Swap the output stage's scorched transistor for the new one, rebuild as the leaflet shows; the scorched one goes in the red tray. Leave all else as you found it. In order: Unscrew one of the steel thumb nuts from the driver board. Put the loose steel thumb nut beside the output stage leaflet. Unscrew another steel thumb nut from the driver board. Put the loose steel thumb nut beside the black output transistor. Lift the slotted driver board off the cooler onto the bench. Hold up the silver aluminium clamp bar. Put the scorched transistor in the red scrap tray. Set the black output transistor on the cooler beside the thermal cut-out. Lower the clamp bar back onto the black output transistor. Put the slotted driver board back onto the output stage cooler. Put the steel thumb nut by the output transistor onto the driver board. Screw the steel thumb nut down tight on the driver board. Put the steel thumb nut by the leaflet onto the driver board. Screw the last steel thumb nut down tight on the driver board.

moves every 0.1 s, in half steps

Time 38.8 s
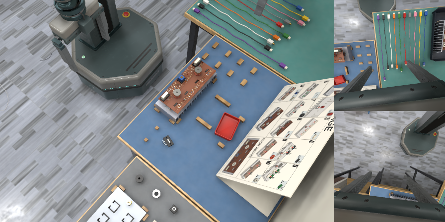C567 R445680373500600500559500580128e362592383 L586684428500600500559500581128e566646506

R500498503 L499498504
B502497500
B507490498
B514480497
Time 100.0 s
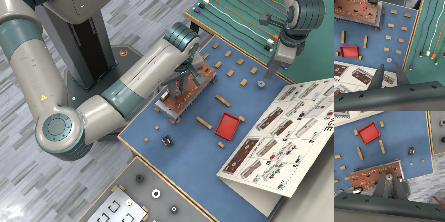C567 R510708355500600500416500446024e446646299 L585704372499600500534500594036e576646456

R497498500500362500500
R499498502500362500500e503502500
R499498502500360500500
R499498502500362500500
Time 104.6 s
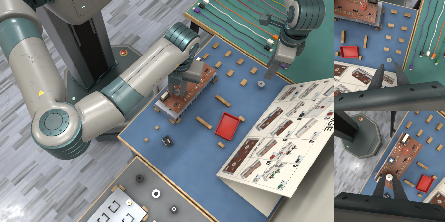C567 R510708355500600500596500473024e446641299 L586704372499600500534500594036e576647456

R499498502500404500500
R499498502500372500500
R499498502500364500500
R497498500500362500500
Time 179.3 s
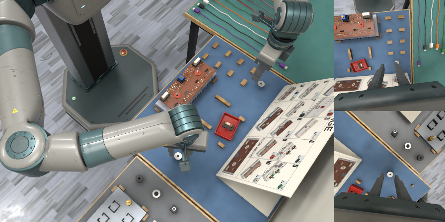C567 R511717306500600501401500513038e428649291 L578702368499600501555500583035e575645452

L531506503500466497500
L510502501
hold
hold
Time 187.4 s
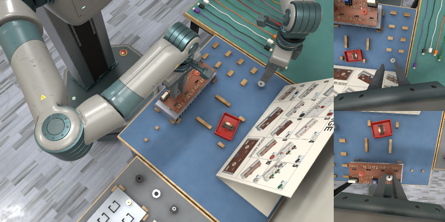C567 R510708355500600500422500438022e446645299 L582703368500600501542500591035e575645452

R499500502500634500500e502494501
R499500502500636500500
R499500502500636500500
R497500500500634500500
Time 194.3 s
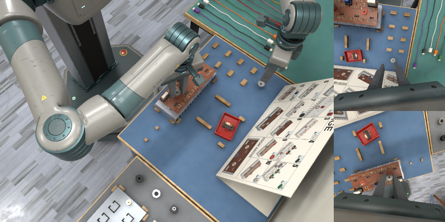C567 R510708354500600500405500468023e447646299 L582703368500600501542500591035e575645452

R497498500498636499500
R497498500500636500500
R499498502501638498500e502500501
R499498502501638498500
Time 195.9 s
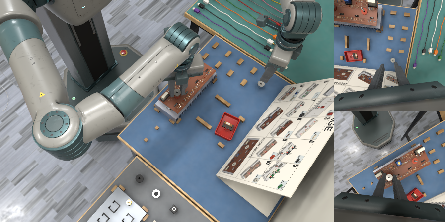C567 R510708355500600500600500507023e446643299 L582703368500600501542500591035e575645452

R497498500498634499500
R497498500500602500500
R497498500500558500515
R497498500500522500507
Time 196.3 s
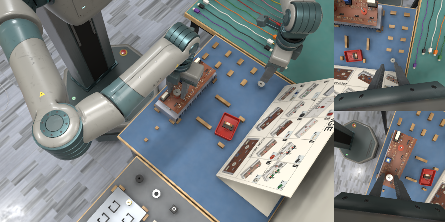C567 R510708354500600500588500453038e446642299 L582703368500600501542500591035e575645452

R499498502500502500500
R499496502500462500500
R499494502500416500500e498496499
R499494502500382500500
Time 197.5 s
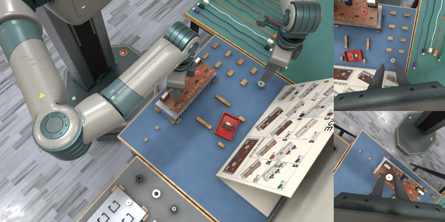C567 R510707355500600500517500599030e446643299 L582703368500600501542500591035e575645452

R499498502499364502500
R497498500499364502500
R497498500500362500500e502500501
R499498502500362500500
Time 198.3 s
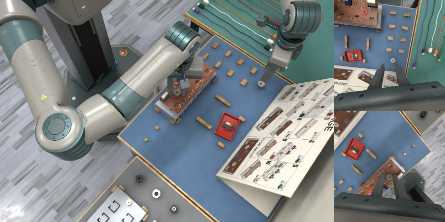C567 R510707354499600500400499494030e447645299 L582703368500600501542500591035e575645452

R497498500500364500500e502502501
R497498500500362500500
R497498500500362500500
R499498502500364500500
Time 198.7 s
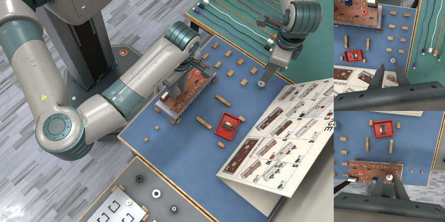C567 R510707354500600499431499428030e447646299 L582703368500600501542500591035e575645452

R499500502500364500500
R499500502500364500500e501506498
R497500500500362500500
R497500500500364500500
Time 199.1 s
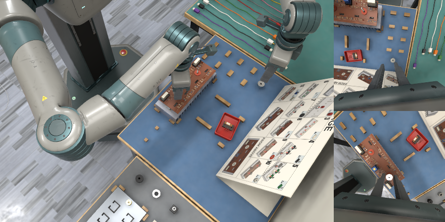C567 R510708354500600499519499402030e447647299 L582703368500600501542500591035e575645452

R497502500500392500500
R499502502500434500470
hold
R499498502
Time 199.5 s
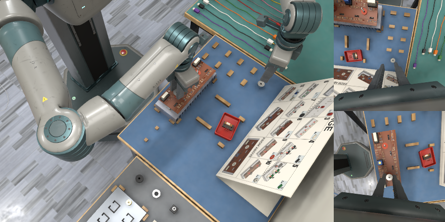C567 R510708354500600499555499417024e446648299 L582703368500600501542500591035e575645452

hold
hold
hold
R499498502500548500500e501494498
R499498502500594500500
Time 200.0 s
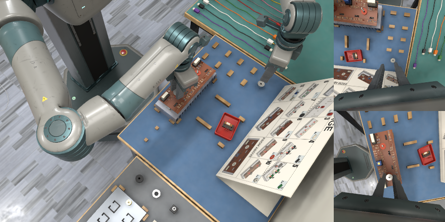C567 R510708354500600499542499409024e446647299 L582703368500600501542500591035e575645452

R499498502500626500500
R499498502501634498500
R499498502501636498500
R500498500501636498500e501500498
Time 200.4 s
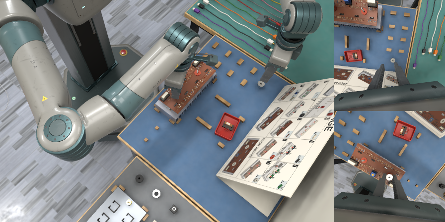C567 R510708355500600500462499408024e447647299 L582703368500600501542500591035e575645452

R500498500500636500500
R500498500500638500500
R500498500498638499500
R500498500498638499500e498498499
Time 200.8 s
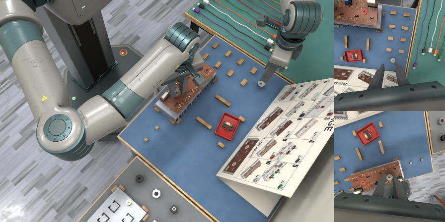C567 R510708355499600500405499468024e447647299 L582703368500600501542500591035e575645452

R498498499498636499500
R497498500498636499500
R497498500498636499500e500494500 Le498502493
R497498500498638499500
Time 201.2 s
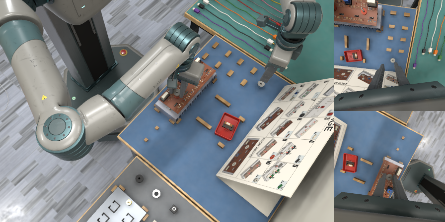C567 R510708355499600500408500540024e447646299 L582703368500600501542500591035e575645452

R497498500498638499500
R497498500498636499500
R497498500498636499500
R497498500498636499500e502496501
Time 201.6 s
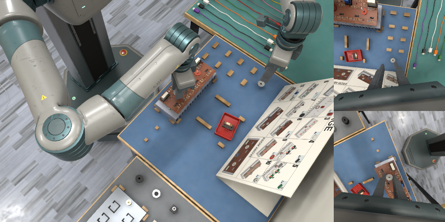C567 R510708354500600500480500598024e446646299 L582703368500600501542500591035e575645452

R497498500498638499500
R497498500498636499500
R497498500500636500500e503494503
R497498500500636500500
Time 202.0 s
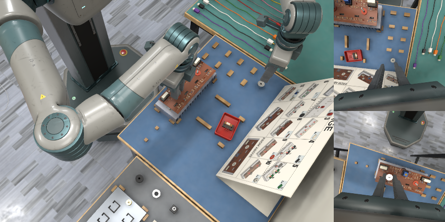C567 R510708354500600500560500580024e446645299 L582703368500600501542500591035e575645452

R496498502500638500500
R496498502500638500500
R497498503500636500500
R497498503500636500500e500492500
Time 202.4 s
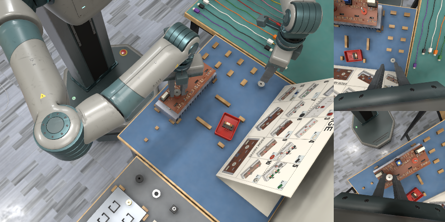C567 R510708354500600499598500518024e446644299 L582703368500600501542500591035e575645452

R497498503500634500500
R499498502500602500500
R499498502500558500514
R499498502500522500507
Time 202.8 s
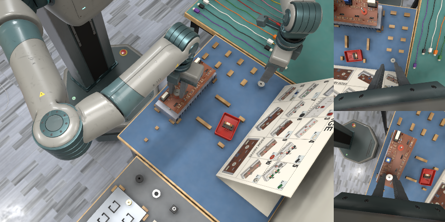C567 R510708354500600499588500453038e446642299 L582703368500600501542500591035e575646452

hold
hold
R499498502500496500500
R499496502500462500500
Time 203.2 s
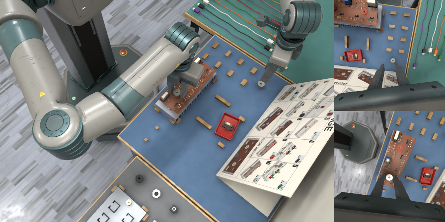C567 R510708354500600499588500453031e446642299 L582703368500600501542500591035e575646452

R497494500500416500500
R497494500500380500500
R497496500500366500500
R499496502500364500500e498502499
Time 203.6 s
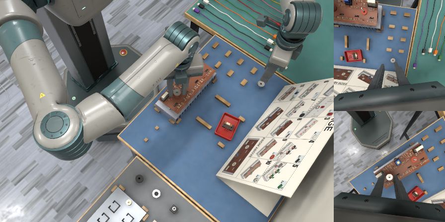C567 R510708354500600499597500523031e446643299 L582703368500600501542500591035e575646452

R499498502500364500500
R499498502500364500500
R499498502500364500500
R497498500499364502500
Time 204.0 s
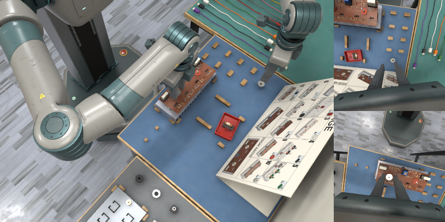C567 R510707355500600500547500588031e446644299 L582703368500600501542500591035e575646452

R497498500499364502500e503504500
R499498502499364502500
R499498502500362500500
R499502502500362500500
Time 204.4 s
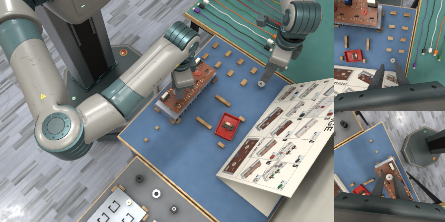C567 R510707355500600500465500594031e446645299 L582703368500600501542499591035e575645452

R499498502500364500500
R499498502500364500500
R499498502500364500500e502500501 Le498504493
R497498500500364500500
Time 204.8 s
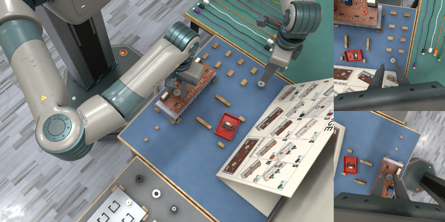C567 R510708355500600500407500536031e446646299 L582703368500600501542500591035e575645452

R497498500500364500500
R497498500500364500500
R499498502500362500500
R499498502500362500500
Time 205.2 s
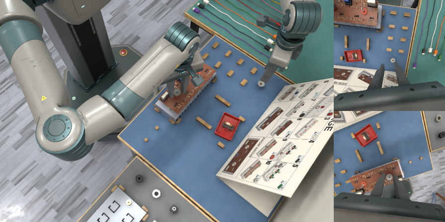C567 R510707355500600500412500453031e446646299 L582703368500600501542500591035e575645452

R499498502500364500500
R497498500500364500500e501502498
R497498500500364500500
R499498502500364500500
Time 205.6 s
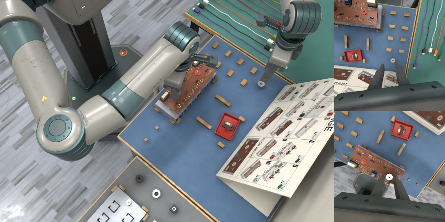C567 R510707354499600500476499403031e447647299 L582703368500600501542500591035e575645452

R499500502500362500500
R499502502500362500500e501502498
R499502502500390500500
R500500500500436500469
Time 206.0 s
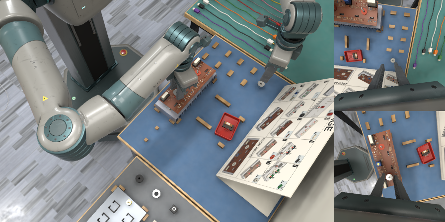C567 R510708355500600499550500413031e447647299 L582703368500600501542500591035e575646452

R497498500500474500500
R497498500
hold
hold
hold
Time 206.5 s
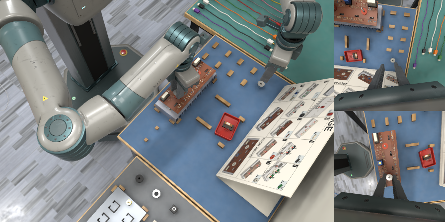C567 R510708355500600499555500417022e447647299 L582703368500600501542500591035e575646452

R497498500500548500500
R497498500500594500500
R497498500501626498500
R497498500501634498500
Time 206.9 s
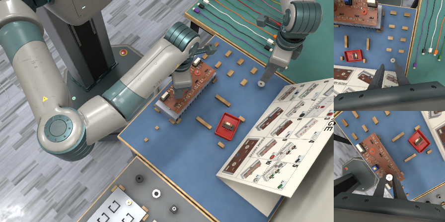C567 R510708354500600500503500400022e447647299 L582703368500600501542500591035e575646452

R497498500500636500500
R497498500500636500500e503494500
R497498500500636500500
R497498500500638500500
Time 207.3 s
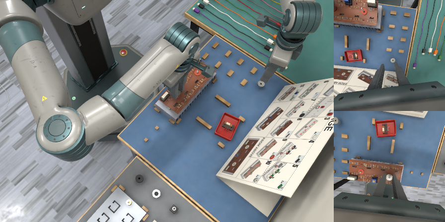C567 R510708354500600500427500431022e446647299 L582703368500600501542500591035e575645452

R497498500500638500500
R499498502498638499500
R499498502498636499500
R499498502498636499500e503498500
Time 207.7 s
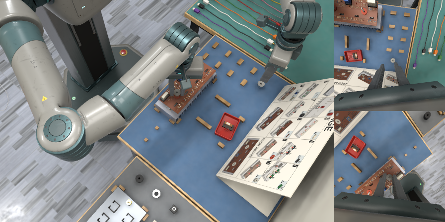C567 R510708354500600500400500510022e446647299 L582703368500600501542500591035e575645452

R499498502500636500500
R499498502500636500500
R499498502498636499500e500496500
R499498502498638499500
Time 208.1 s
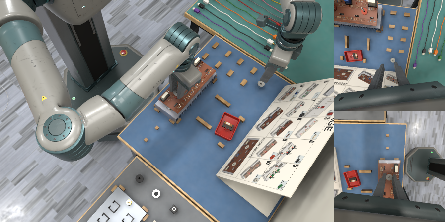C567 R510708354500600500441500581022e446646299 L582703368500600501542499591035e575645452

R499498502498638499500
R499498502498636499500
R499498502498636499500e498494499
R499498502498636499500
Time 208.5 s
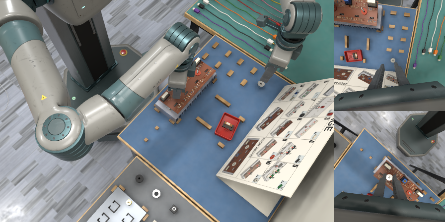C567 R510708354500600500522500598022e446646299 L582703368500600501542500591035e575645452

R499498502500638500500
R499498502500638500500
R499498502500636500500
R499498502498636499500
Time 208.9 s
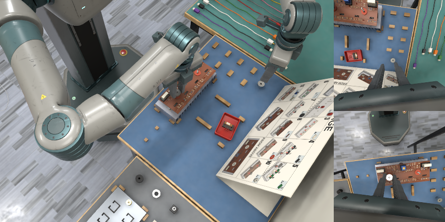C567 R510708355500600500588500548022e446645299 L582703368500600501542500591035e575646452

R497498500498636499500e500494500
R497498500498638499500
R497498500501634498500
R497498500501602498500
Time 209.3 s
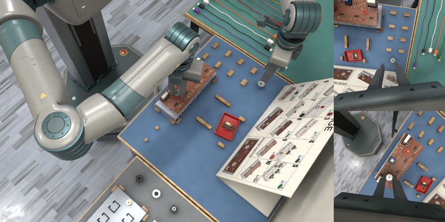C567 R510708355500600500594500467022e446644299 L582703368500600501542500591035e575645452

R497498500500556500515
R497498500498522499508
hold
hold
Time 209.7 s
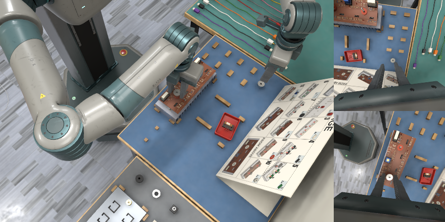C567 R510708354500600499588500452030e446644299 L582703368500600501542500591035e575645452

R499498502500496500500
R499498502500462500500
R499494502500416500500
R499494502500380500500e502498501
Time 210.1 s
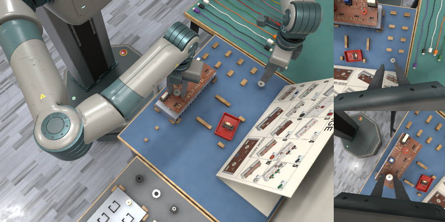C567 R510708355500600500598500481030e446644299 L582703368500600501542500591035e575645452

R499496502500366500500
R497498500499364502500
R497498500499364502500
R499498502499364502500
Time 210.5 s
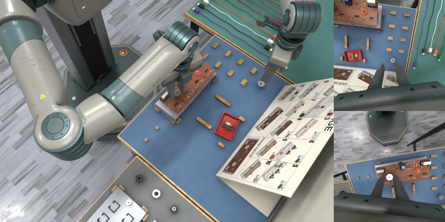C567 R510708354500600499579500561030e446644299 L582703368500600501542500591035e575645452

R499498502500364500500
R499498502500364500500e498504499
R499498502500364500500
R499498502500364500500
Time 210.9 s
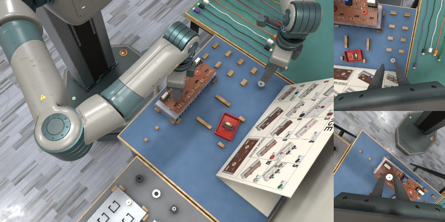C567 R510707354500600500517500598030e446645299 L582703368500600501542500591035e575645452

R499498502499364502500
R497498500499362502500
R497498500500362500500e503504503
R497498500500364500500
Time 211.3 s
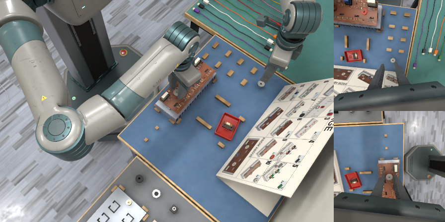C567 R510707355500600500429500571030e446646299 L582703368500600501542500591035e575645452

R497498500500364500500
R499500502500364500500
R499498502500364500500e503504500
R500498500500364500500
